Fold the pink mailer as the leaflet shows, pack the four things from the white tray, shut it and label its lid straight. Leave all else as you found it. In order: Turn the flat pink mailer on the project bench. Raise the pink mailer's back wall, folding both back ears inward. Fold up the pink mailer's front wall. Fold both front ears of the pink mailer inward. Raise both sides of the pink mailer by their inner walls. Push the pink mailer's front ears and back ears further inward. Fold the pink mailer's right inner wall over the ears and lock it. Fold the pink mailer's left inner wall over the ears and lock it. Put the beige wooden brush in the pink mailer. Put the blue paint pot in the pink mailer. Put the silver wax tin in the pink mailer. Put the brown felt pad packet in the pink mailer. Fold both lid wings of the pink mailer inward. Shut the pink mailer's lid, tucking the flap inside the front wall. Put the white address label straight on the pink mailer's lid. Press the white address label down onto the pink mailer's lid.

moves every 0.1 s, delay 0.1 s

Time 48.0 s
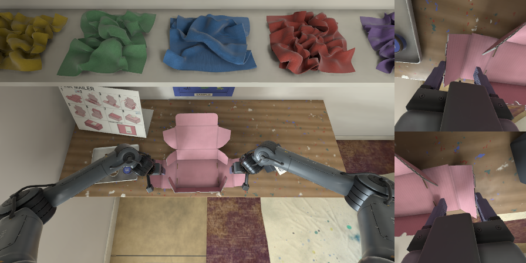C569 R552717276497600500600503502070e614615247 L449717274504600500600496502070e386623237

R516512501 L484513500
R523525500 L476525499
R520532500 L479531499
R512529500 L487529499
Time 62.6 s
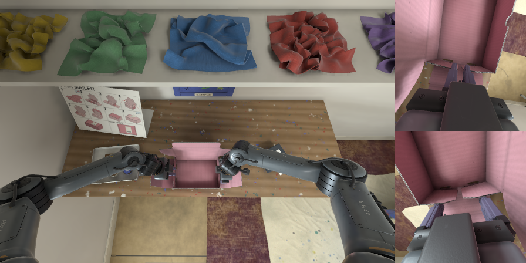C569 R529722275499600500500500600086e595619258 L469717275535594500500500400017e385617244

R463503499500500499500
R471495499500500500489
R486480498e494495508
R500469501e506488509
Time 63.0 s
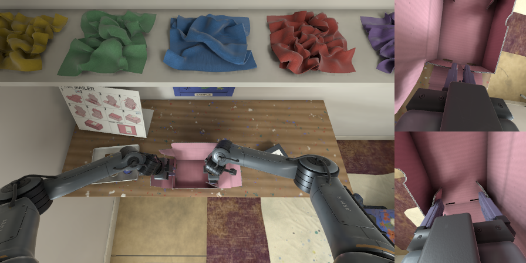C569 R518718275500600500500500600083e586621262 L468716275535594500500500400017e385617244

R504467501 L502504499
R510466499500500500475e513481509
R522464499e522467515
R531469500500508501460e530461513
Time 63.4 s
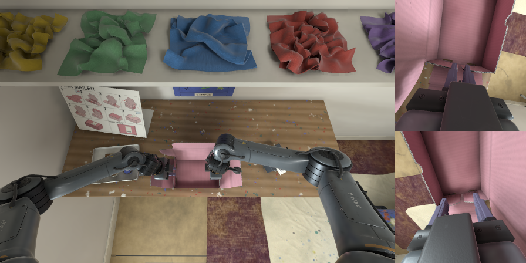C569 R522703275500600501500499600050e592611267 L469717275535594500500500400018e385617244

R531481500501521503470e535471500
R530490498501532504500e539486485
R531495498502540506500e542494474
R533496499502543507500e543498465
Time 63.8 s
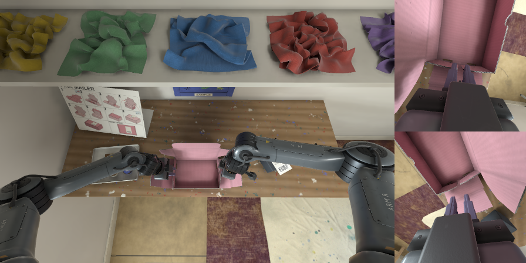C569 R536697274494600504544499590020e609603261 L469716275535594500500500400018e385617244

R534496500502544506500e541498462
R535497500503544506500e537494463
R535497500503544506500
R535496500503543507500
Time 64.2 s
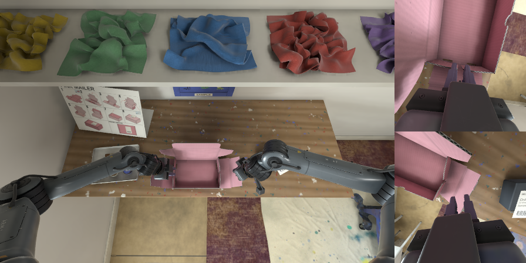C569 R551695275491599514590503543020e626600245 L469716275535594500500500400018e385617244

R533496501503541507500
R525498500502530504500
R511499500501514502500
hold
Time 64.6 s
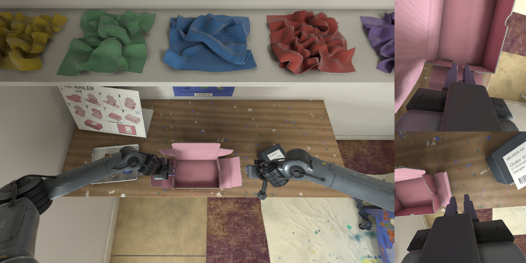C569 R561694275491597521600509500020e633597235 L469716275535594500500500400017e385617244

R500500500
hold
hold
R499515499499500513500
R499528499499500526500
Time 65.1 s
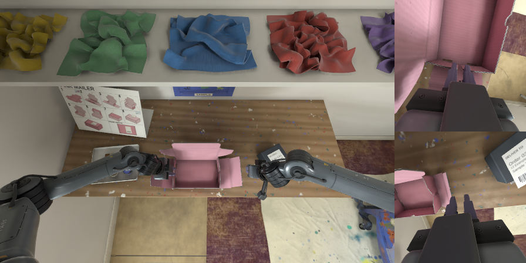C569 R560696275484597520599517499020e635596232 L469716275535594500500500400018e385617244

R501530499500500531500
R496528502501500530500
R490530501502500525500e493516498
R483532499502500518500
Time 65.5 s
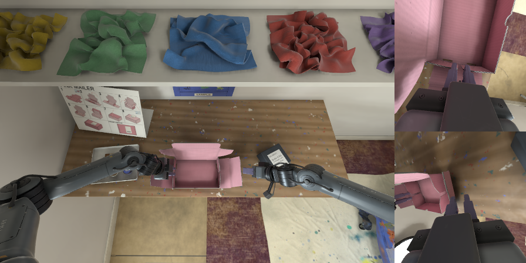C569 R558710275446581521583556499020e636599225 L469716275535594500500500400017e385617244

R480532499501500509500
R481527499500500501520
R487509500500500487500
R493491499499500474538
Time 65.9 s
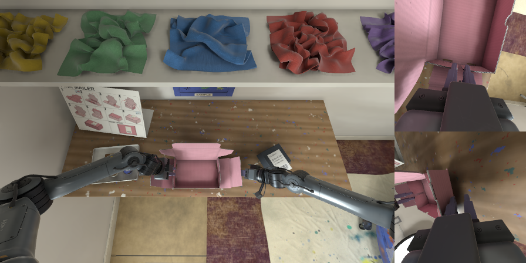C569 R551720275446581521583556500020e630608229 L469717275535594500500500400018e385617244

R495482500500500471500
R495482500500500476500
R491484500500500486500
R483486500
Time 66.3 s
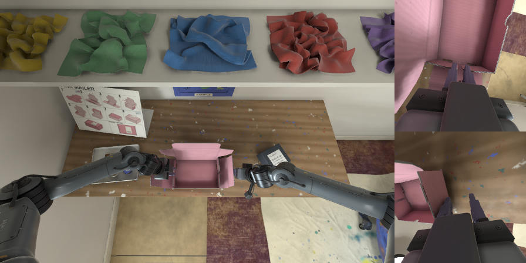C569 R547713275475595521597526500057e627608235 L469717275535594500500500400017e385617244

R468487500500500502500e489506513
R457489500500500507500e486509514
R458497499500500507500
R466507499500500505500
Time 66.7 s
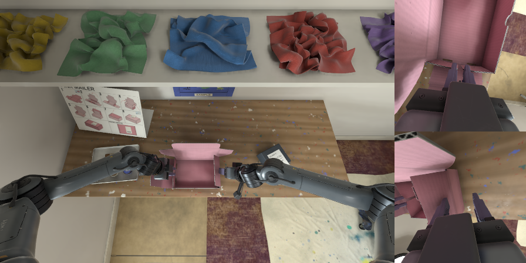C569 R532709275469593521595531500057e621613240 L469717275535594500500500400017e385617244

R472512499500499505500
R478516500500500504500
R486518502504502498500
R494520505509503492500
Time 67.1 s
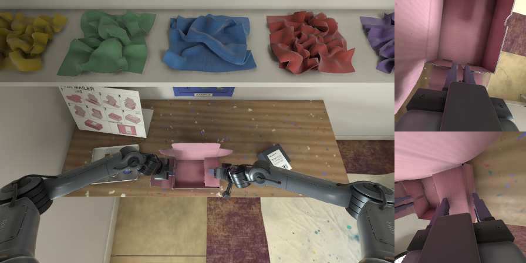C569 R522714275465591522593536500058e616618241 L469717275535594500500500400017e385617244

R498521508512503488500
R499522509513503487500e477515506
R499520509513503486500
R500519509512502485487
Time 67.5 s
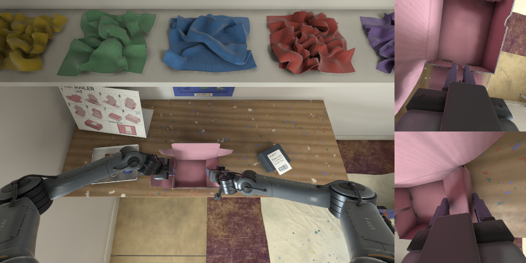C569 R521723278483591539598518500058e607624242 L469717275535594500500500400017e385617244

R503512507509501487500
R506504505506501491474
R509502503503500495500
R509502501501500498490
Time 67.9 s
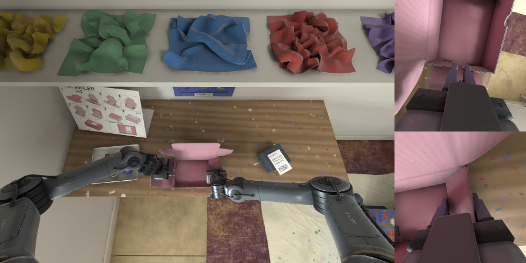C569 R524727281500587550600500500042e598628246 L469717275535594500500500400017e385617244

R507503501500500500478
R506504500500500500490
R508506500500501500490
R509506500500501499465
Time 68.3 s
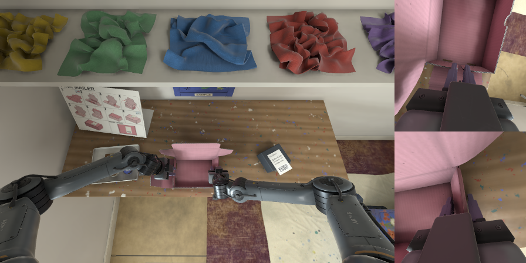C569 R526728281499587550600501500026e599627246 L469717275535594500500500400018e385617244

R507506500
hold
hold
hold
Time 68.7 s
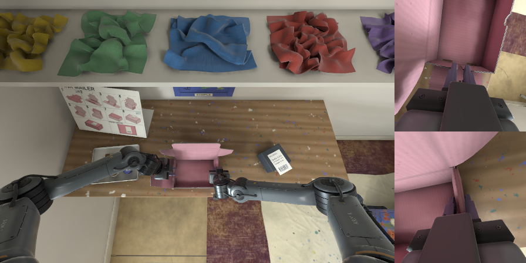C569 R526728281500587549600501499024e600628245 L469717275535594500500500400018e385617244

hold
hold
hold
hold
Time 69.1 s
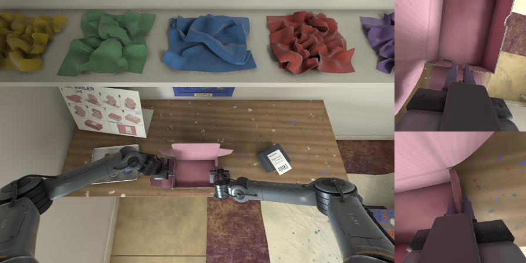C569 R527728281500587549600500499014e600628245 L469717275535594500500500400018e385617244

hold
hold
hold
hold
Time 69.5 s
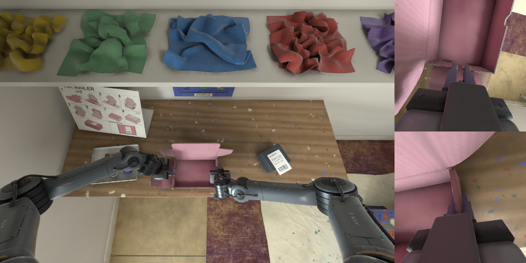C569 R527728281500587549600500500012e600627245 L469717275535594500500500400018e385617244

hold
hold
hold
hold
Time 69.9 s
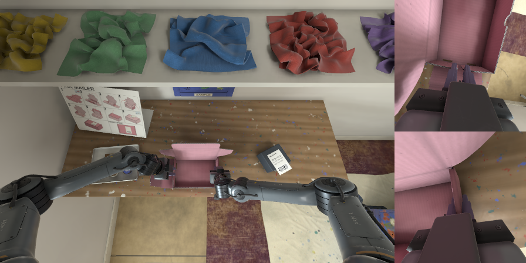C569 R527728281500587549600500500012e600627245 L469717275535594500500500400018e385617244

hold
hold
R500507500501500500508 L496491499500500507540
R500510500 L490480499500500513540
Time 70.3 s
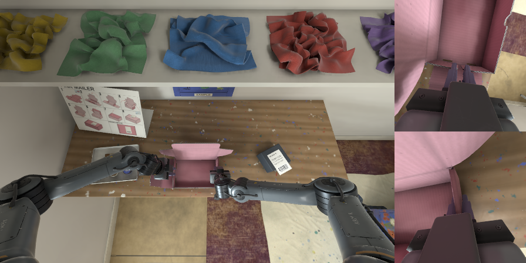C569 R527728281500587549600500500012e600627245 L469716275533594500500500400018e385617244

R500513500 L482491501500500517540e509494518
R501515500e492503503 L476509501500500519540
R501516500e492503503 L490521500500500515540
R501515500501500500508e492504502 L509524499500500510540
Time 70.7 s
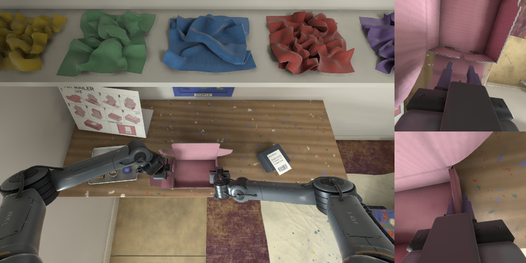C569 R527729281500587549600500500014e599627246 L462717275508600500500500400051e392617251

L525518499499500507535
L532509499500500505500
L535504500
L533500499500500500497
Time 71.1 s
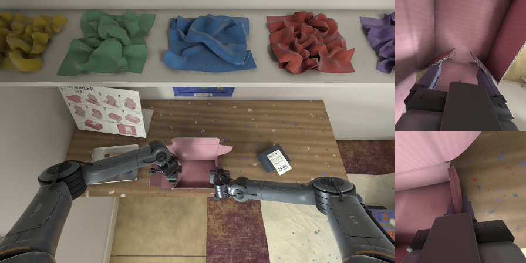C569 R527730281500588548600500500014e599628245 L475722275500600500500500400086e408624256

L520488498
R501512501 L505473499
L496467501e493486510
L496469500500500500497e494481516
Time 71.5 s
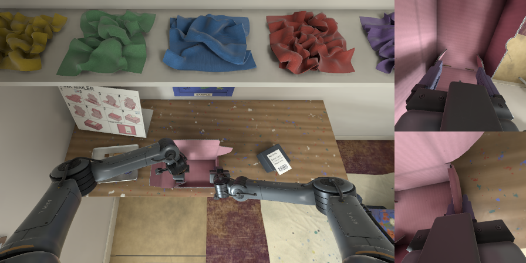C569 R527730281500588548600500500014e599628246 L480715275500600501500501400083e411623258

L497481499e497486512
L498494499499500500497
hold
hold
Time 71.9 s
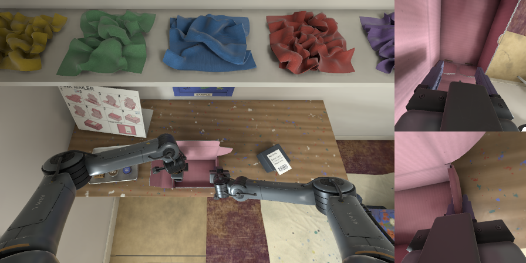C569 R527730281500588548600500500014e599628245 L479708275500600500500500400077e409618262

R501512501503500500509 L487485500500500500497e489483508
L475472500500499500500e477465515
L468474501501492499497e471464510
L472485498501483498500e469476498
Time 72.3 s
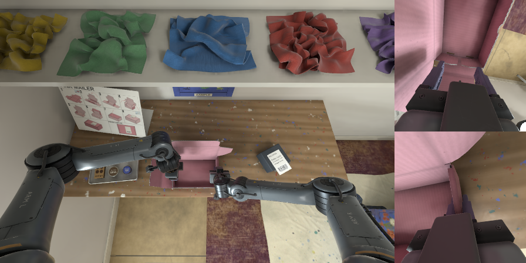C569 R527730281500588548600500500014e599628245 L472700275501600501502501400071e404610266

L476492498501475497497
L479496499501471496500
L478498499501470495497
L476498500502469495500
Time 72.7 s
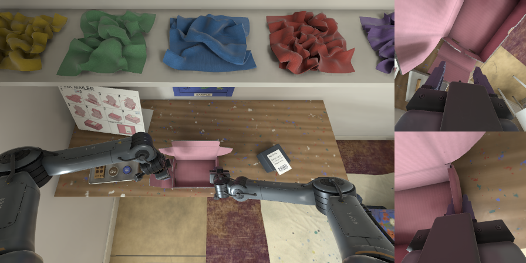C569 R527730281500588548600500500014e599628245 L462697275505600504540501408065e391604261

L475498500502469495497
L474498500502469495500
L474498500502470496497
L475498499502470496500
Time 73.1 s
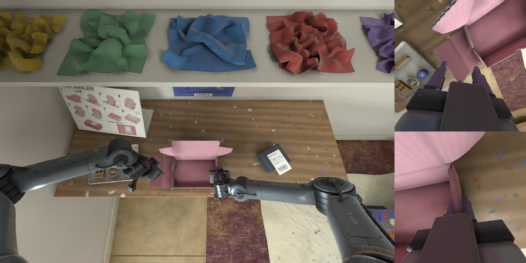C569 R527730281500588548600500500014e599628245 L450696275509599511581499442059e375601247

L475498500502469495497
L474497500502469495500
L474497500502470496497
L477498500501473496500
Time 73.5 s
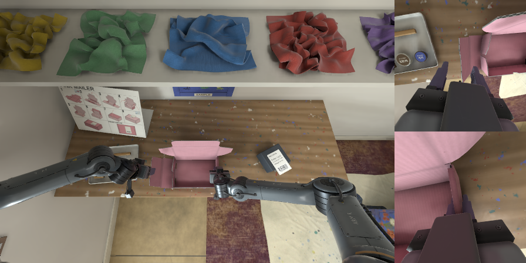C569 R527730281500588548600500500014e599628245 L440695275509598518598494480053e369599238

L485499499501484497497
hold
L499500500500500500497
hold
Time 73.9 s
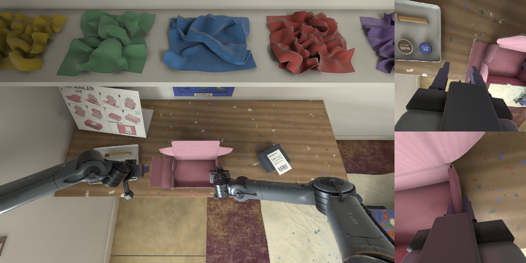C569 R527730281500588548600500500014e599628245 L435694275509597521600491500047e365596233

L499500500500500500497
hold
L499500499500500501497
hold
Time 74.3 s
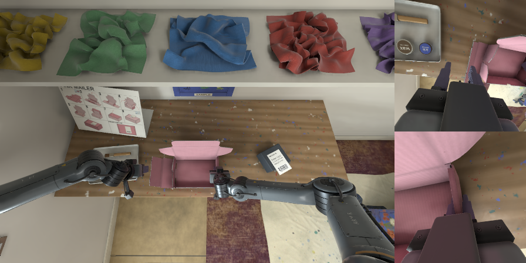C569 R527730281500588548600500500014e599628245 L435694275509597521600491500041e365596233

L500500499500500500497
hold
L499500499500500500497
hold
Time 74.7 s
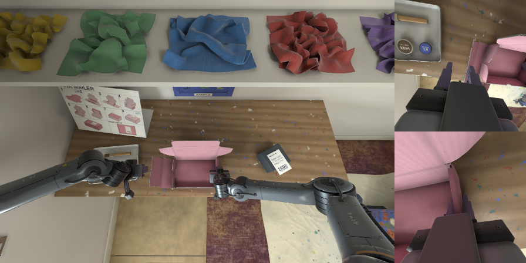C569 R527730281500588548600500500014e599628245 L435694275509597521600491500035e365596233

L499500500500500500497
hold
L499500500500500500497
hold
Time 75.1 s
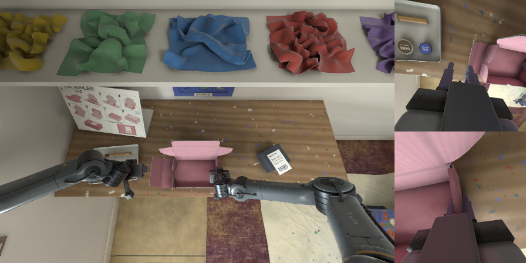C569 R527730281500588548600500500014e599628245 L435694275509597521600491500029e365596233

L499500499500500500497
hold
L499500499500500500497
hold
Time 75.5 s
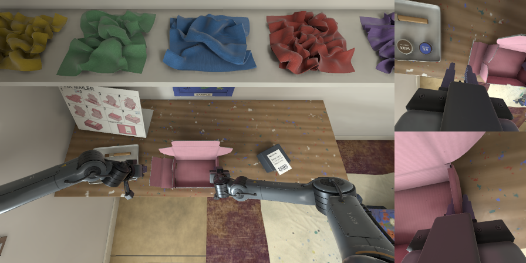C569 R527730281500588548600500500014e599628245 L435694275509597521600491500023e365596233

L499500500499500500497
L500510499499500492500
L500523499500500479500
L498530498500500470500
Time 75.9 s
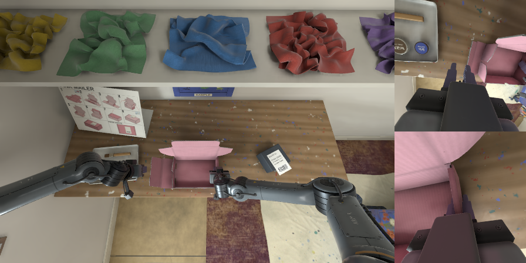C569 R527730281500588548600500500014e599628245 L436698275518596520598482500020e364596231

L499529500501499467500
L506530501502499471500
L514533500501500478500
L520532500501500487500e517529509
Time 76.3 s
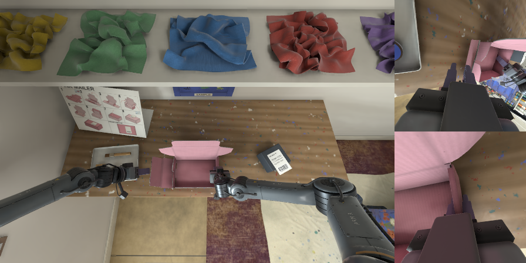C569 R527730281500588547600500500014e599628245 L439713275560578521579439501020e364602224

L520530500
L518516500500500508500
L516495499499500524500
L510481500500500530538
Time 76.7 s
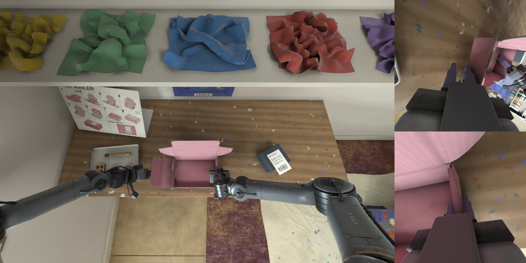C569 R527730281500588547600500500014e599628245 L448719275550584521586449501020e369608228

L502481499500500528500
L501484500500500520500
L510485501500500509500
L524487500500500500500e509504512
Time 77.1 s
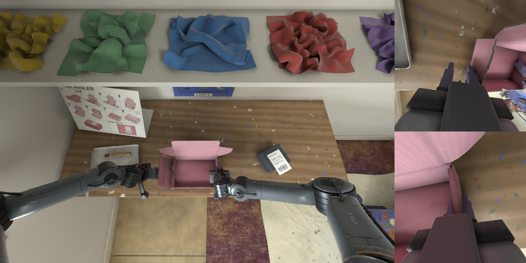C569 R527730281500588547600500500014e599628245 L450713275524595521597475500038e371608233

L538487500500500495500e512508513
L542492500500500493500e515513511
L537503499500500494500
L530511499500500495500
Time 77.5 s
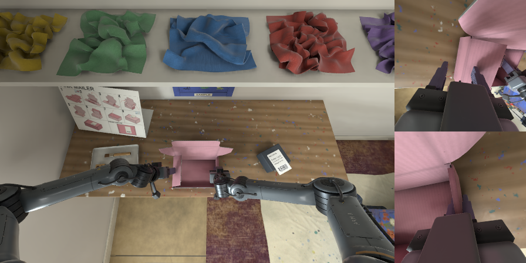C569 R527730281500588547600500500014e600628245 L467709275531593521595468501058e378613239

L526514499500500495500
L518517501502499498500
L508519504506498505500
L502520506510497511500
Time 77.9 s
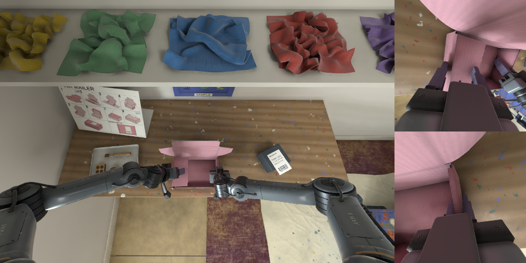C569 R527730281500588547600500500014e600628245 L475716276532591525594467500058e385620239

L502521509513496513500e521516504
L502523510513497513500e525516507
L501521510513498514500e528515510
L499517508511499513486e526511512
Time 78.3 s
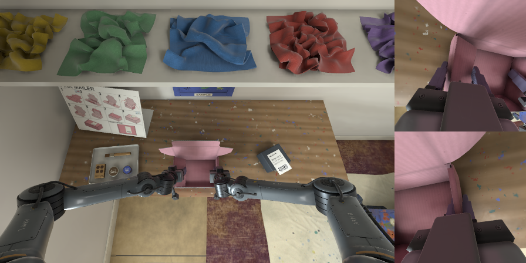C569 R527730281500588547600500500014e599628245 L476725280510590543599488500059e395627242

L496508506508499511500
L492503505505500507490
L491502503502500503475
L494502502500500500490
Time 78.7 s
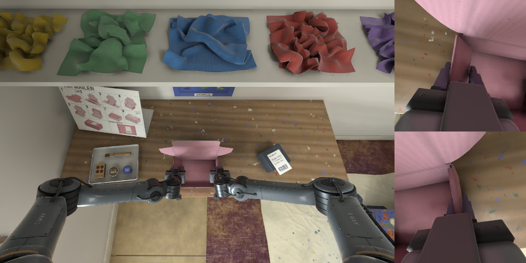C569 R527730281500588547600500500014e599628245 L474727281500587550600500500049e399628245

L491503501500500500490
L489504501500499501465
L489505501
L490506501501500500490
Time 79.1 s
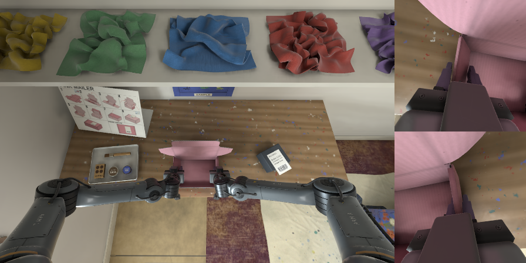C569 R527730281500588547600500500014e599628245 L472728281500587549600500501039e398628244

L490505501501501501461
hold
L499504501502501500500
L498504501
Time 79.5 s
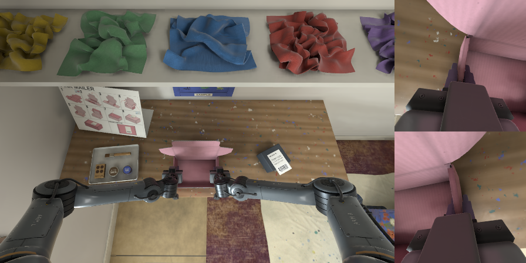C569 R527730281500588547600500500014e599628245 L470728281500587549600500500027e397627244

hold
hold
hold
hold
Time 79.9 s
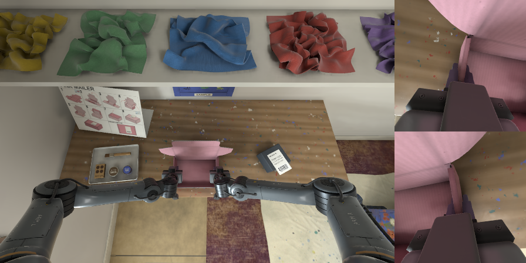C569 R527730281500588547600500500014e599628245 L470728281500587549600500501013e397627244

hold
R500500500500500500500 L500500500500500500500
hold
R499501501501500500509
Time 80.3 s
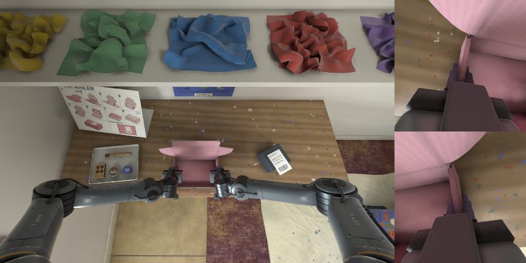C569 R527729281500589546600500500014e600628245 L470728281500587549600500501012e397627244

hold
hold
L500500500
hold
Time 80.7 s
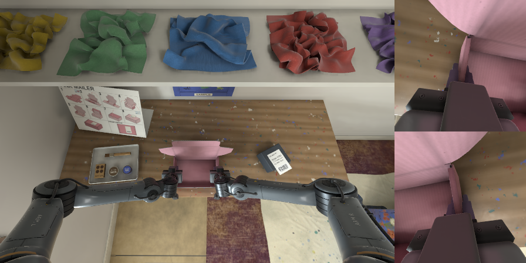C569 R527730281500589546600500500014e600628245 L470728281499587549600500501012e397627244

hold
hold
hold
hold
L500505500501500499508
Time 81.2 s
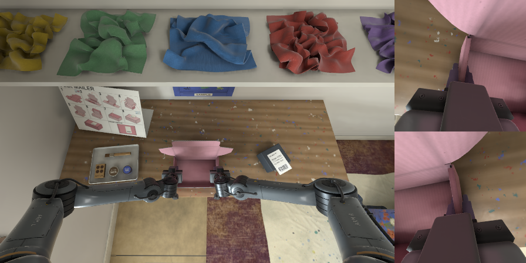C569 R527730281500589546600500500014e600628245 L470728281499587549600500501012e397627244

L500509500502500499500
L500512500
L500514500
L500515500501500500508
